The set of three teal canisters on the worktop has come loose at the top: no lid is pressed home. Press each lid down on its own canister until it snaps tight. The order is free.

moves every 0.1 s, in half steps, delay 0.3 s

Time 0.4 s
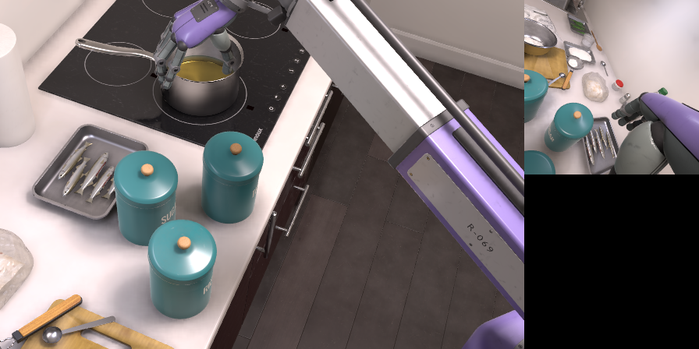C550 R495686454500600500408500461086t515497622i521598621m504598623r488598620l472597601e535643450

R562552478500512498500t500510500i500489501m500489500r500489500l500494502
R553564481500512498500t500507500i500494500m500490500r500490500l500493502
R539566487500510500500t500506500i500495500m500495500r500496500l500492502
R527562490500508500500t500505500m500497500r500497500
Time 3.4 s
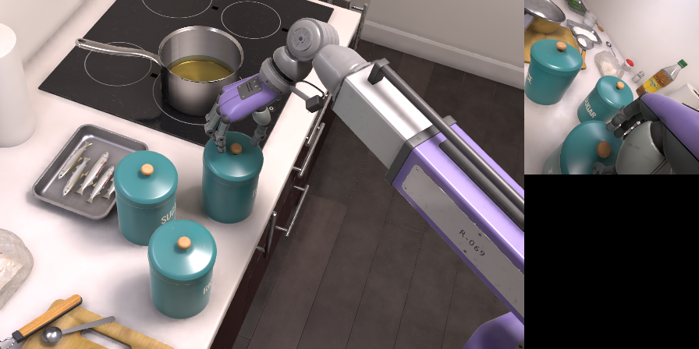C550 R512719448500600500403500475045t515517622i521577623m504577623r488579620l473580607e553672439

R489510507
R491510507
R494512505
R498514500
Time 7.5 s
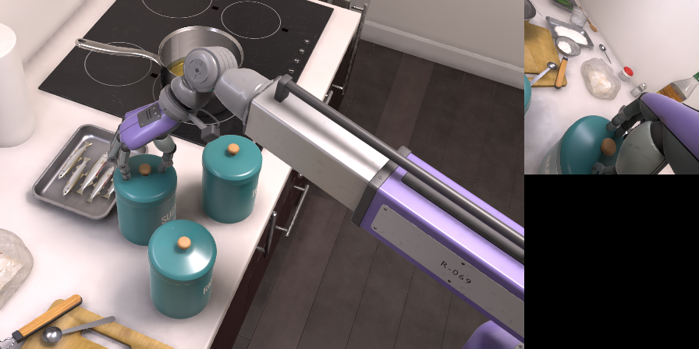C550 R472723434500600500403500475046t515517622i521578623m504577623r488579620l473580607e518675429

R500510500
hold
Rt502501501
R500496500
R500470500
R505448492
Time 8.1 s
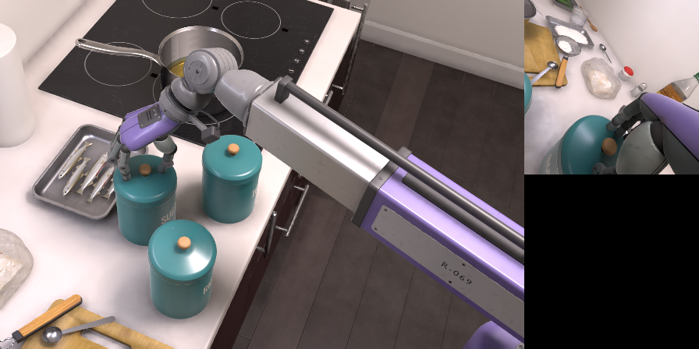C550 R472724434500600500403500475045t514517621i521578623m504578623r488579620l473580607e518675429

R512438477t499500500
R524450456
R535462437
R545478422
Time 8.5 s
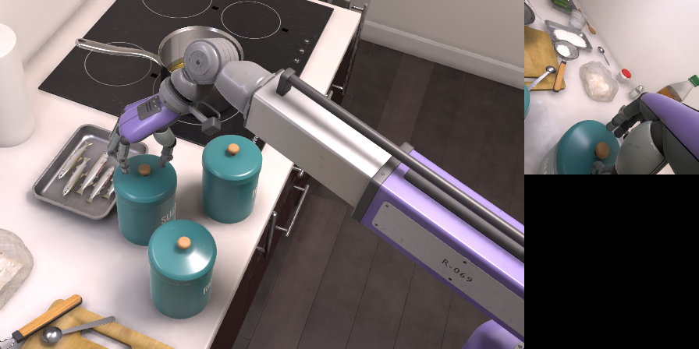C550 R473716433500600500403500475044t516518622i521578623m504577623r488579620l473580607e519669427

R549488413
R548496411
R547504414
R543510420
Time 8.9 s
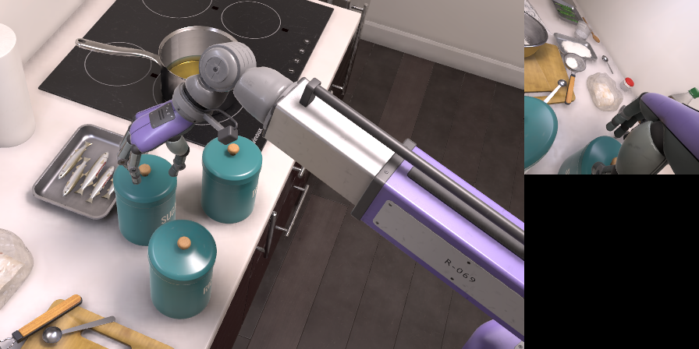C550 R480711419500600501403500476045t515518622i521578623m504577623r488579620l473580607e527665414

R538512430
R529514445
R523514462
R514510477
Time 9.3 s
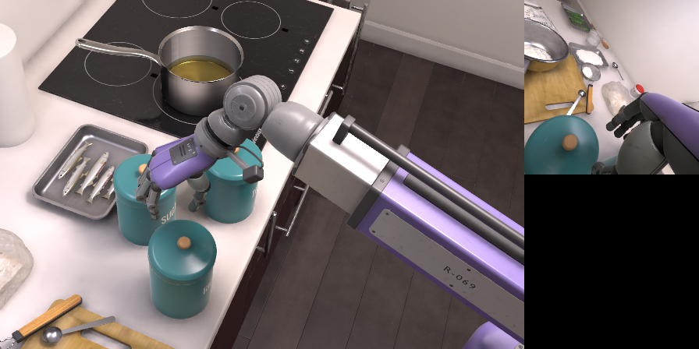C550 R489712403499600501403500476045t515518622i521578623m504577623r488579620l473580607e536666400

hold
hold
R500500500
hold
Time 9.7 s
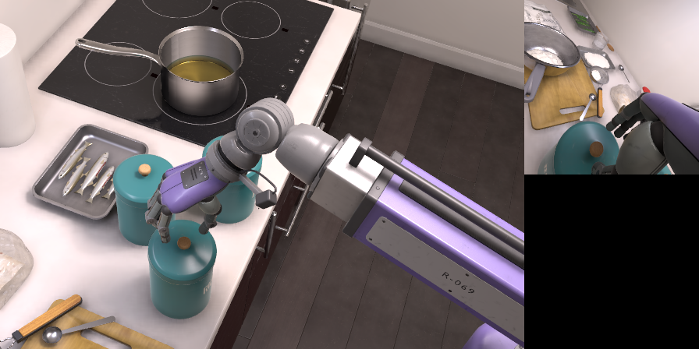C550 R492714397500600500403500475045t515518622i521578623m504577623r488579620l473580607e539668395

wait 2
R502512496
R503526492
R503530490
R501524494
R498518500
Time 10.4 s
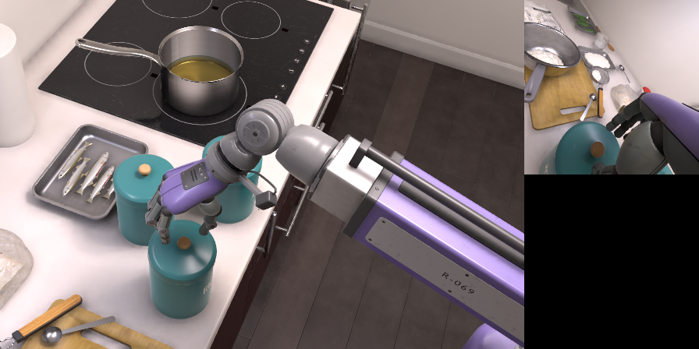C550 R492716397500600500403500475045t515518622i521578623m504577623r488579620l473580607e540670394

R493514507
R491510511
R491510511
R495512507
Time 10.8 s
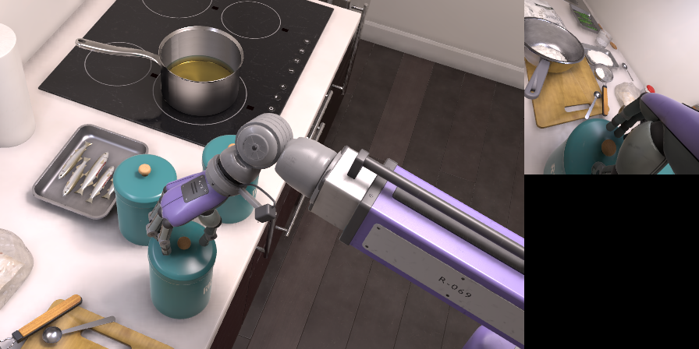C550 R492721396500600500403500475045t515518622i521578623m504577623r488579620l473580607e539674394

R498512502
R502512498
R502512498
Rt501499500
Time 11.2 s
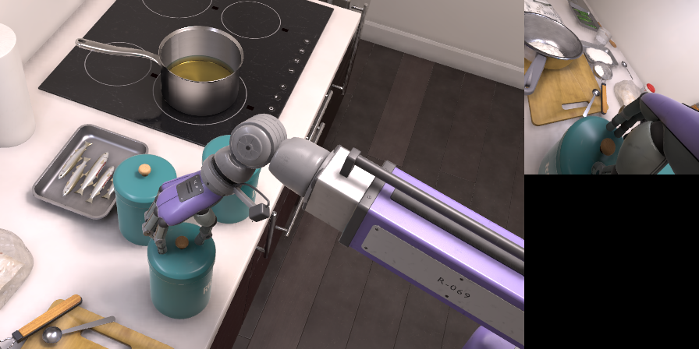C550 R490723398500600500403500475045t515518622i521578623m504577623r488579620l473580607e538675396

hold
hold
R500490500t502494501i500504500m500505500r500503500l500503499
R502466500t502490501i500509500m500510500r500507500l500506498
R506436497t501488500i500511500m500512500r500510500l499509498
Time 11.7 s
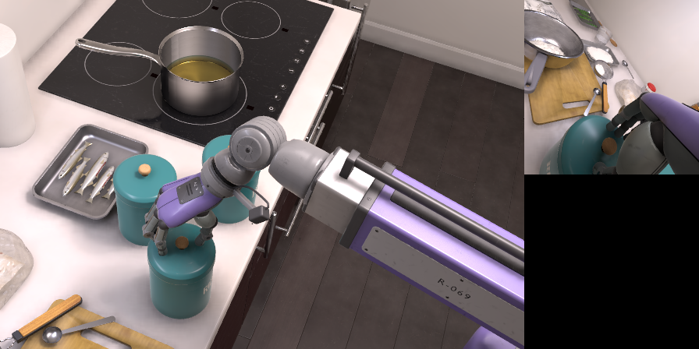C550 R490724398500600500403500475045t514518621i521578623m504577623r488579620l473580607e538676395

R512416495t500493500m500507500
R519406492t499497500l500504499
R527408490
R535420485
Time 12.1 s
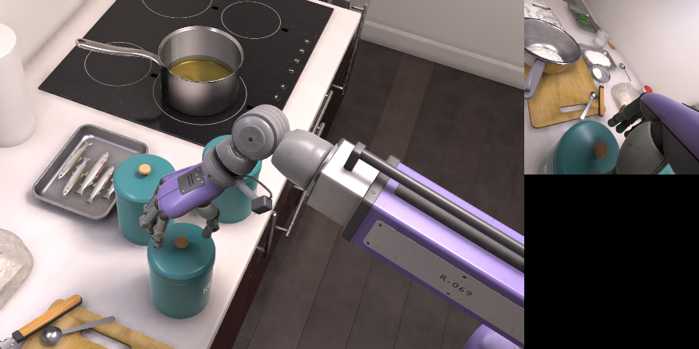C550 R491713397500600500403500475067t516506622i521589623m504589623r488588620l472589604e539667395

R539434485
R533454487
R525472490
R513488493
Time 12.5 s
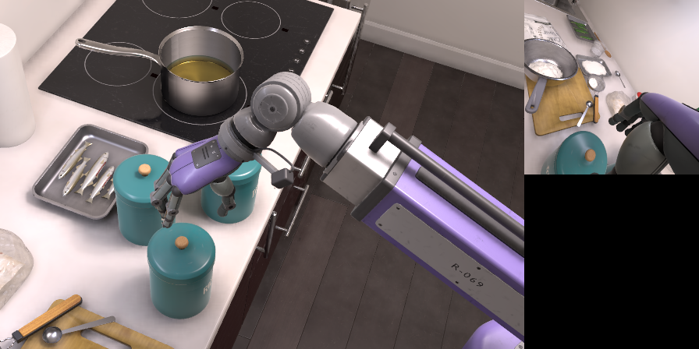C550 R497697395499600500403500476068t515506622i521589623m504589623r488589620l472590604e544655393

hold
hold
R500498500
hold
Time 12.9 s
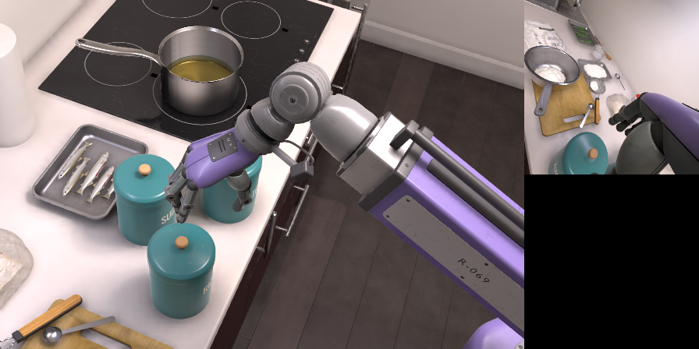C550 R501694394500600500403500476068t515506622i521589623m504589623r488589620l472590604e547652391

hold
hold
hold
hold
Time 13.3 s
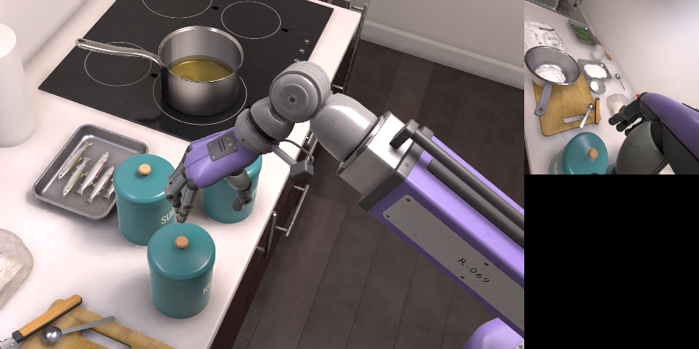C550 R501694394500600500403500476068t515506622i521589623m504589623r488589620l472590604e547652392

hold
hold
hold
hold
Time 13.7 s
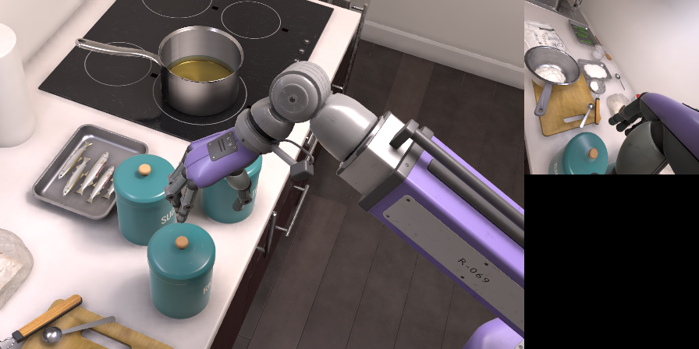C550 R501694394500600500403500476068t515506622i521589623m504589623r488589620l472590604e547652392

done
